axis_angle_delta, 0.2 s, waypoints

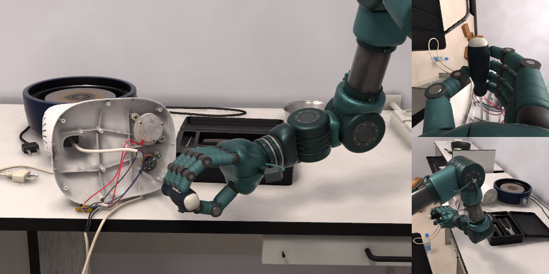R 387 429 83, -43 87 -26, 3 30 95, 24, tips 0 -23 145, 35 19 146, 12 19 146, -12 18 146, -35 16 146. Camera -571 403 510, 94 -1 -33, 0 -100 2

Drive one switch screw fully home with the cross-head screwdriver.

position: 0.1 0.0 0.0; rotation: 0.87 0.48 -0.11 3.3; gripper: 0.9; thumb: 0.0 2.7 -1.1; index: 0.0 -1.2 -0.4; middle: 0.0 -1.4 -0.5; ring: 0.0 -1.0 -0.4; little: 0.0 -0.9 -0.3
